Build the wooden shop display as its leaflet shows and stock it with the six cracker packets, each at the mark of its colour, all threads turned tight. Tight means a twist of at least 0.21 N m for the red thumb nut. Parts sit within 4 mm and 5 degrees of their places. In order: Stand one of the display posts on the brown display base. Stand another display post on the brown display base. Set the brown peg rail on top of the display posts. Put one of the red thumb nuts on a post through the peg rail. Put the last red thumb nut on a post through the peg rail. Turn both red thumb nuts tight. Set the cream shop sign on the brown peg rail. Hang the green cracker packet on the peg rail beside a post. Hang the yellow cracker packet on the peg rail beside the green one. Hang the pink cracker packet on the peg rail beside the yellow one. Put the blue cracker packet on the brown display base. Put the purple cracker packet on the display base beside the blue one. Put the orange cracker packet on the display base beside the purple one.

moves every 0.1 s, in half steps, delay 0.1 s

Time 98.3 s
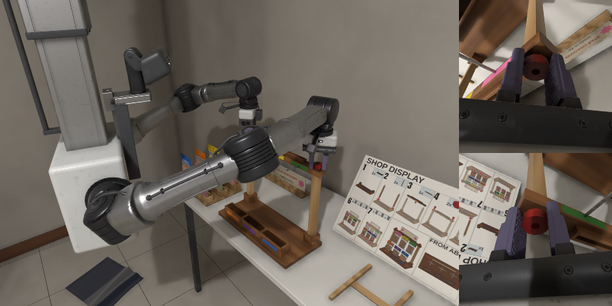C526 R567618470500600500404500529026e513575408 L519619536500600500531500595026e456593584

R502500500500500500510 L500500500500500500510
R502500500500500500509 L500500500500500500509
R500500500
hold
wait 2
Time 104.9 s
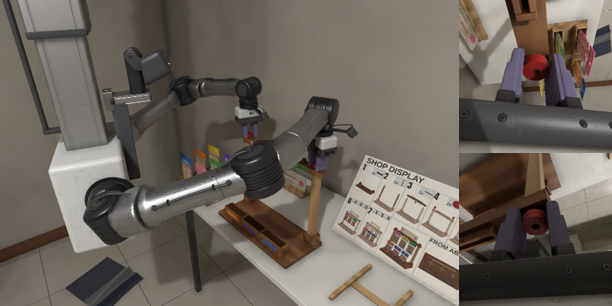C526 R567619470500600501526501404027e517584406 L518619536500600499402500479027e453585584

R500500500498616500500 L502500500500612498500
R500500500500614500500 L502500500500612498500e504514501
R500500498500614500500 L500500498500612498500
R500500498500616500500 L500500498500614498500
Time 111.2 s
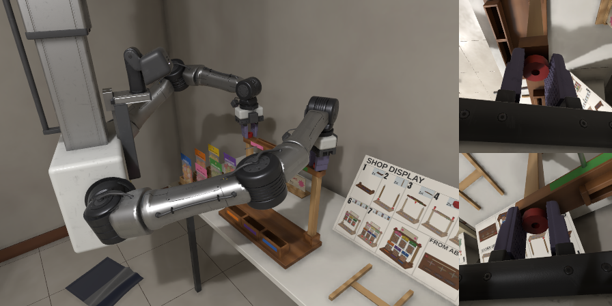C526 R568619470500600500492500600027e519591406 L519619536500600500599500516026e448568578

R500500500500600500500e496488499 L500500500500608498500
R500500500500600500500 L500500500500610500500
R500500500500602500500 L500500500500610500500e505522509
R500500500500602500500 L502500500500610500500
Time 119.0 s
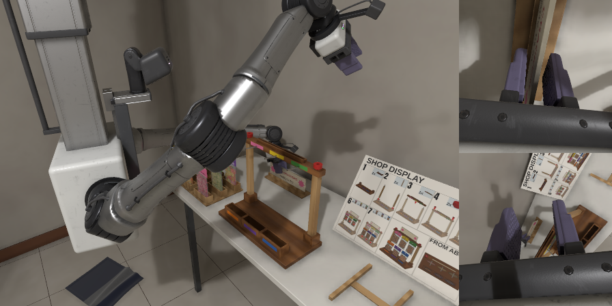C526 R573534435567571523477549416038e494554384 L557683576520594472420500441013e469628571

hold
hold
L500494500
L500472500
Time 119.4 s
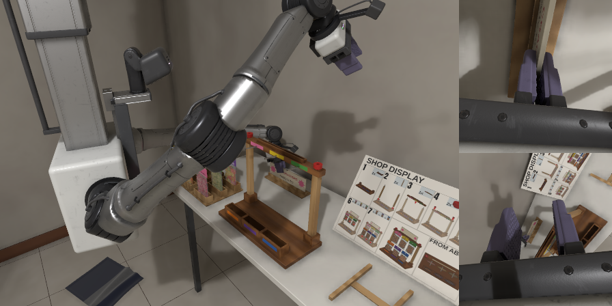C526 R573534435567571523477549416038e494554384 L557683576520594472420500441004e469628571

L500442498
L494416487495498505500
L491404473491496509500
Re500500500 L487398457489496509500e492446515
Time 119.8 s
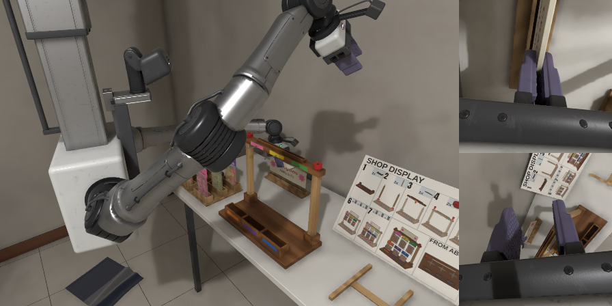C526 R573534435567571523477549416038e494554384 L556670575519594470420497440004e467621575

L486398449489498509500e492446513
L485400447491498509500e495448507
L487402445491498509500e500452498
L487404441491500509500e503452492
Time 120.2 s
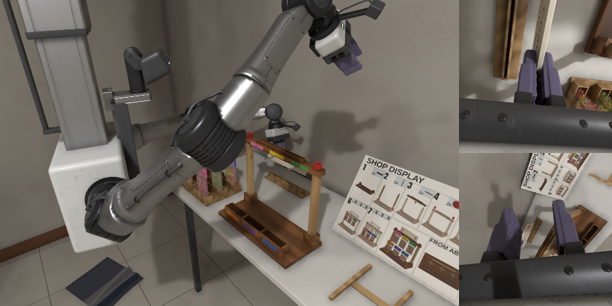C526 R573534435567571523477549416038e494553384 L553650565513593465422488438004e466610577

L486404437491500509500e504454487
L486406435493500509500e506454483
L486406435493500507500e504454483
L486412433491500509500e507458477
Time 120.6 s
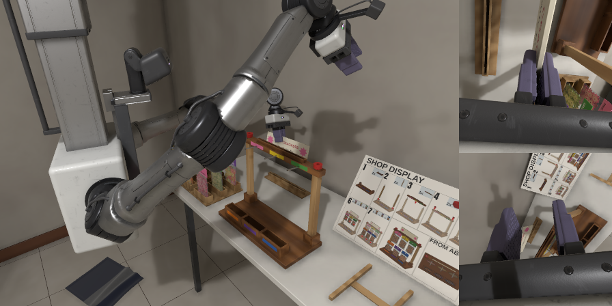C526 R573534435567571523477549416038e494554384 L551630552508591460423480439004e466600574

L485412431491500509500e510458470
L485414425491502511500e513458462
L484416423491502511500
L484422417489502511500
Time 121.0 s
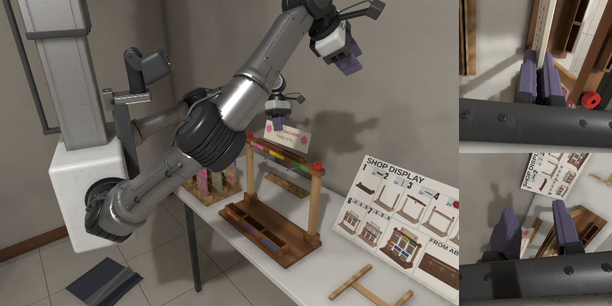C526 R573534435567571523477549416038e494553384 L547613538501589455425471441004e469592567

L483430413490502513500
L483452409486504518500
L483474409486506520500
L488502433488506516500
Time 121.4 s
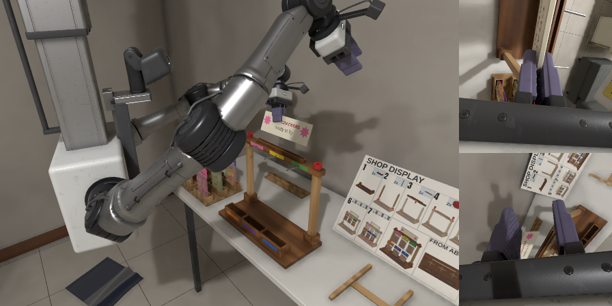C526 R573534435567571523477549416038e494553384 L544600520491585448427459445004e473588557

L493520461493504509500
L499524488e502512504
L500520498498500502500e499506506
hold
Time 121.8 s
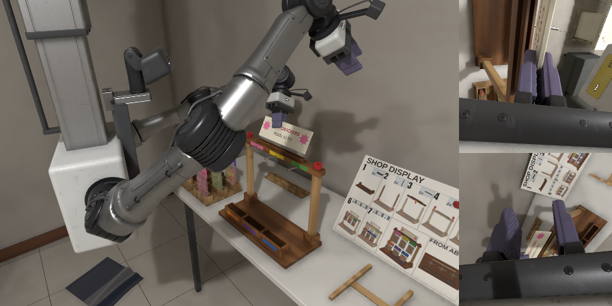C526 R573534435567571523477549416038e494554384 L542603512485582445429452449004e474591556

L500504500
hold
hold
hold
L500504502
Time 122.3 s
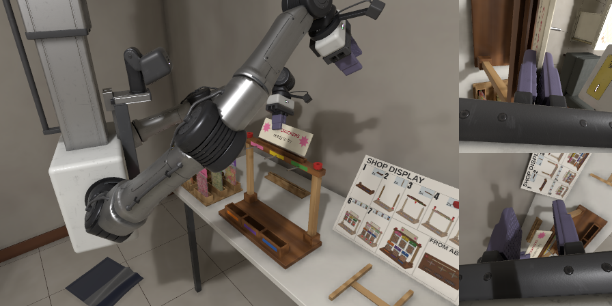C526 R573534435567571523477549416038e494554384 L542604512484582444429452449004e474591556

L498508502500500498500
L498510502
L500508502
L502506504
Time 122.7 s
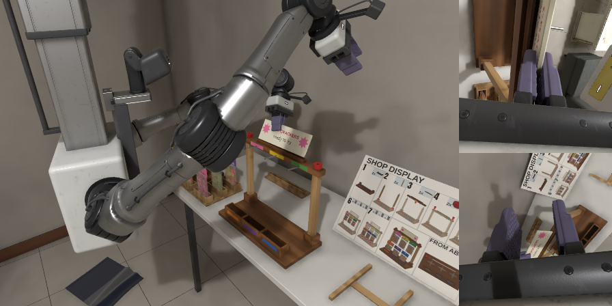C526 R573534435567571523477549416038e494554384 L542606513485582444429452449004e473592558

L501504506
L498500502505500493500
L494500499510500487500
L494498497514500482500
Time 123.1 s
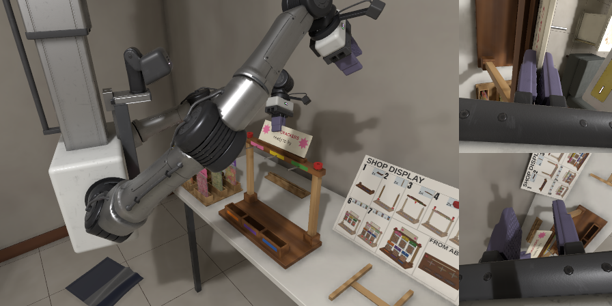C526 R573534435567571523477549416038e494554384 L542606513489584447427457447004e472592560

L494498497514500482500
L494500497512500484500
L493500495512500484500
L493502495512500484500
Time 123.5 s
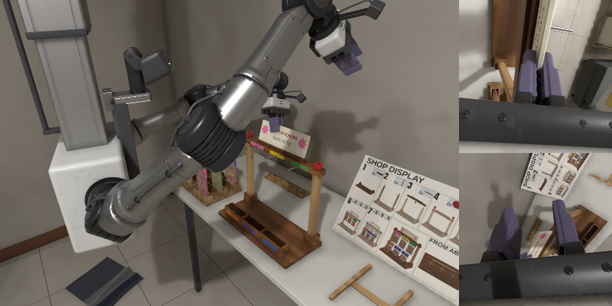C526 R573534435567571523477549416038e494554384 L541606512498589454423469444004e470590564

L493502495512500484500
L493502495512500484500e486484514
L493502495512500484500
L493504495510500485500
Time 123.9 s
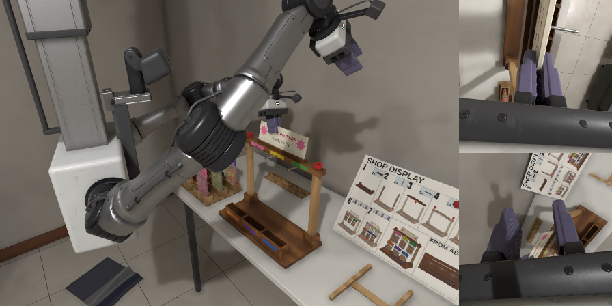C526 R573534435567571523477549416038e494554384 L539607511510593463420485441004e467587567

L493502495510500487500
L493502495510500487500
L495502495512500486500
L495506495509500489500
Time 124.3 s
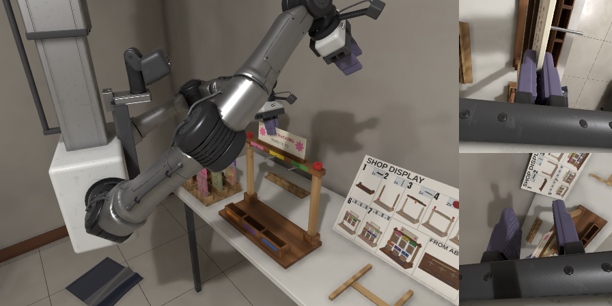C526 R573534435567571523477549416038e494554384 L538607510519594471419498441004e465585569

L498506496
L500506500
L500504500
hold
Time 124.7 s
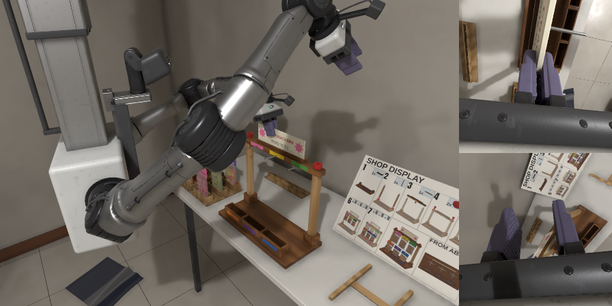C526 R573534435567571523477549416038e494554384 L538608510521594473419501441004e464585570

hold
L498500500500500500500
hold
L500500500
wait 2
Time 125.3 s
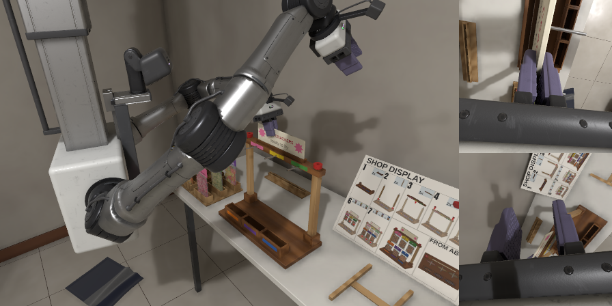C526 R573534435567571523477549416038e494554384 L538608510521594473419501441004e464585570

L500500500500500500518
hold
hold
hold
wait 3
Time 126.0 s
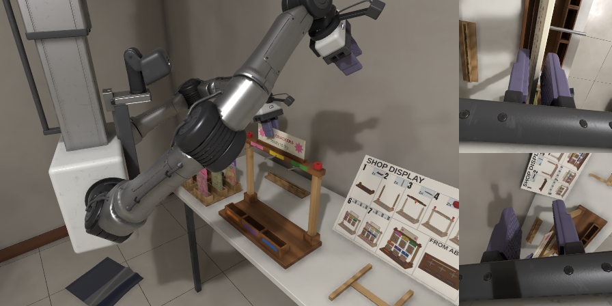C526 R573534435567571523477549416038e494554384 L538608510521594473419501441022e464585570

hold
L496490502
L493466509
L484444520
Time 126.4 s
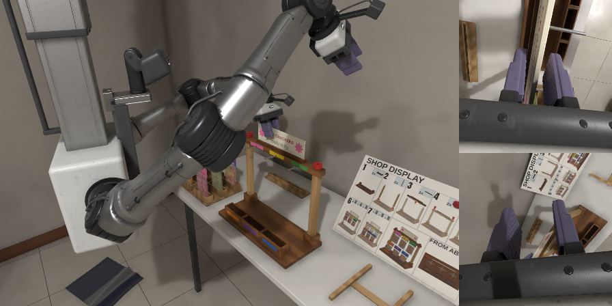C526 R573534435567571523477549416038e494554384 L537607510521594473419501441022e464583570

L474436532504498503500
L457448544509498507500
L437476558513496510500e457474540
L422508568516496514500e447488557
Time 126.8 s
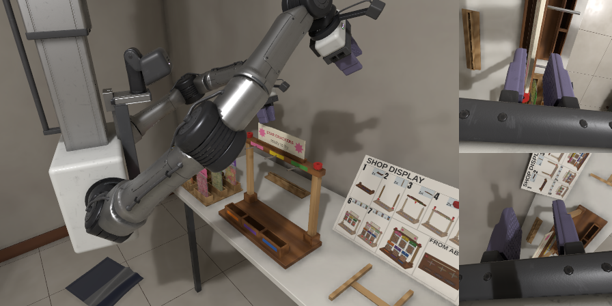C526 R573534435567571523477549416038e494554384 L532596516520595476420501440022e460579572

L416532571516498514500e442502566
L419548565513500510500
L423558560511500509500
L427564560509500509500
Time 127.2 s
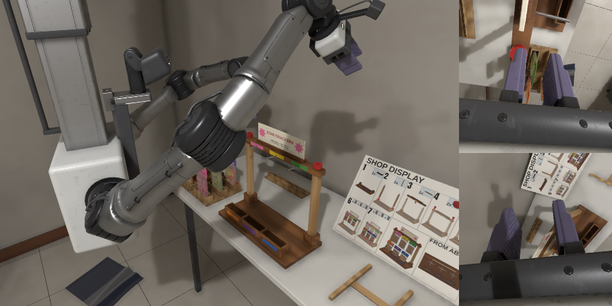C526 R573534435567571523477549416038e494554384 L514602531512598487421501439022e446580588

L429570559509500509500
L433574557509500509500
L434578555507500507500e440534550
L438578554507500507500
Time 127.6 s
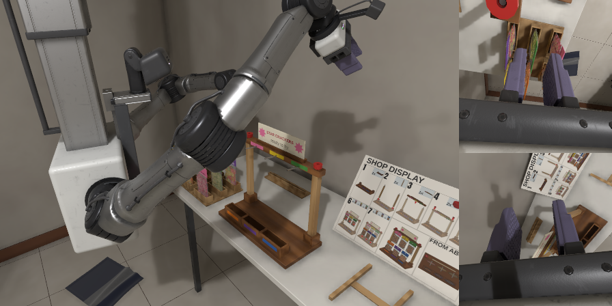C526 R573534435567571523477549416038e494554384 L500616543507600493421501439022e435588599

L440578554505502505500
L444582551505502505500
L448584551505502505500
L452584550505502505500
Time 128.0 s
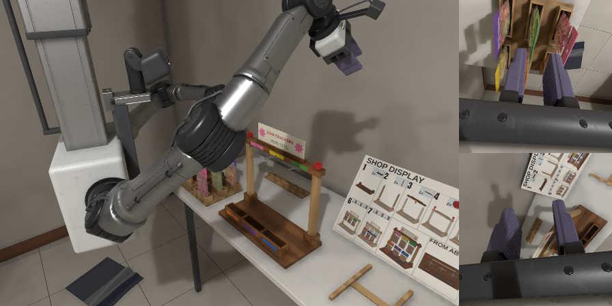C526 R573534435567571523477549416038e494554384 L488633554503600497420500439022e422597608

L458582548502502504500
L465572541502502504500e456530518
L476554531
L486534520502502500500
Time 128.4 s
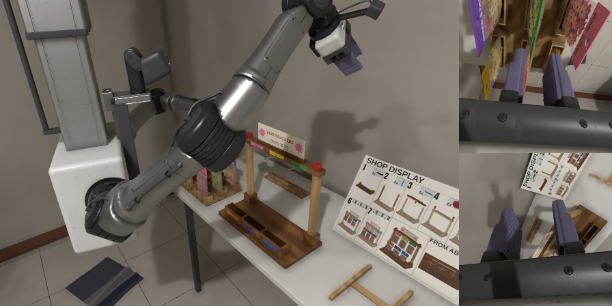C526 R573534435567571523477549416038e494554384 L481647562500600499420499441022e415603611

L494522513
L495514507
hold
hold
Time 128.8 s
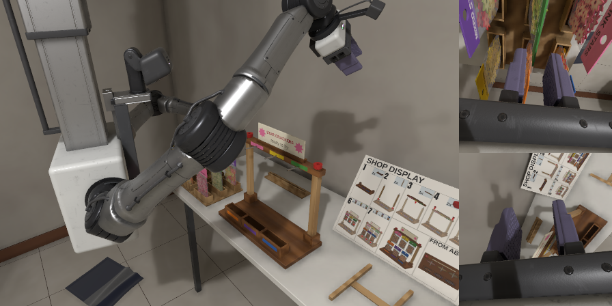C526 R573534435567571523477549416038e494554384 L478653565500600499419500441022e411605612

hold
L502518500500500502500
L502536502
L500542500
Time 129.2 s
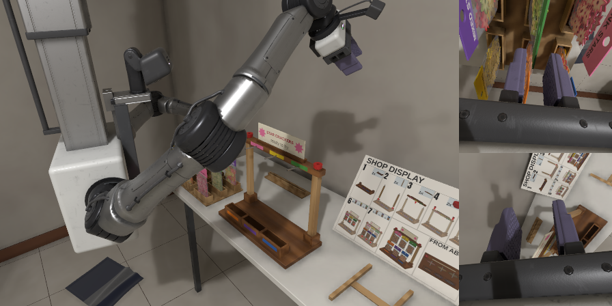C526 R573534435567571523477549416038e494554384 L479656565500600500419499441022e412607612

L500532500
L500522500
L500514500
L500508500
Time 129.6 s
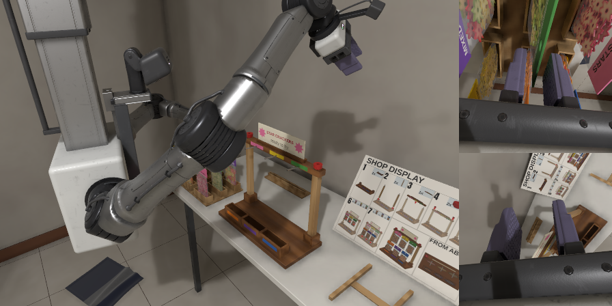C526 R573534435567571523477549416038e494554384 L479661565500600500419499441022e412609612

hold
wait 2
L500498500500500500478
hold
L500500500
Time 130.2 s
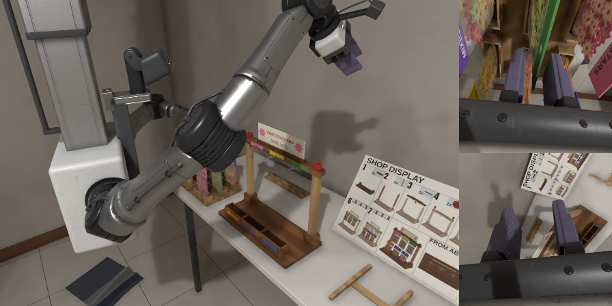C526 R573534435567571523477549416038e494554384 L479662565500600500419499441022e412609612

hold
hold
hold
hold
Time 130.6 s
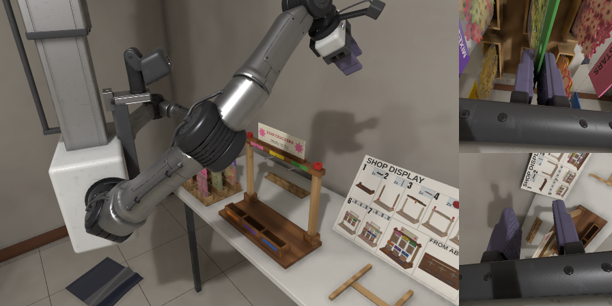C526 R573534435567571523477549416038e494554384 L479662565500600500419499441002e412609612

hold
L500484500
L500456500
L503430494502500498500
